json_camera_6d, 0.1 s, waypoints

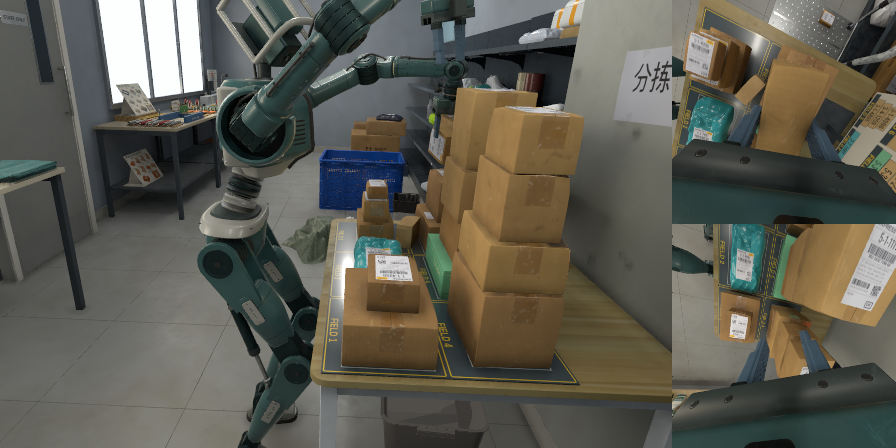R 256 -375 981, 15 92 36, 89 -29 34, 44. L 370 -302 1469, -4 87 49, 99 -4 15, 60. Base. Camera 1307, 3 -94 -34
{"right": {"position": [0.256, -0.375, 0.981], "rotation": [-0.420, -0.273, 0.865, 0.894, -0.287, 0.344], "gripper": 0.044}, "left": {"position": [0.370, -0.302, 1.469], "rotation": [-0.148, -0.490, 0.859, 0.988, -0.042, 0.147], "gripper": 0.060}, "base": [0.000, 0.000, 0.000]}

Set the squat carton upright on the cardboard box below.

{"right": {"position": [0.256, -0.375, 0.981], "rotation": [-0.428, -0.275, 0.861, 0.891, -0.287, 0.352], "gripper": 0.044}, "left": {"position": [0.367, -0.302, 1.473], "rotation": [0.031, -0.619, 0.785, 0.999, 0.038, -0.010], "gripper": 0.050}, "base": [0.000, 0.000, 0.001]}
